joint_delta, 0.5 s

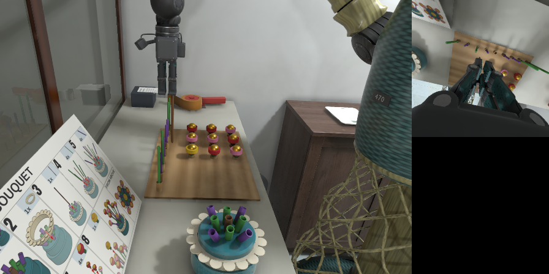R joints 139 27 27 105 -48 -54 47, 730 -207 1065, 0 0 -100, -14 -99 0, 7. Torso joints 677. Base. Camera 778 610 1324, -18 -87 -45, -98 17 6

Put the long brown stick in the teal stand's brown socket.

R514415567515548500582494 T498 B500500500
